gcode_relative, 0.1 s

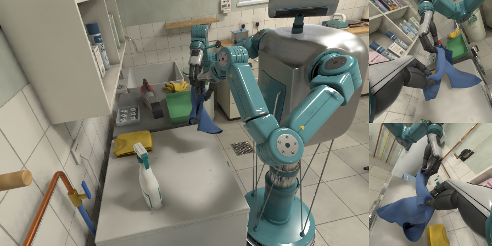R 414 -107 1180, 7 14 -99, 48 86 16, 0, tips 17 55 122, 22 71 125, 4 65 126. L 412 56 1180, 8 -15 -99, -50 85 -17, 0, tips 13 -49 123, 18 -63 126, 4 -65 125. Base. Camera 578 795 1555, -8 -84 -53, -98 16 -10

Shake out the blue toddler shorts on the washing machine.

T2 G91 G1 X0.0 Y0.0 Z0.0 A0.0 B0.0 C0.0 S0.0
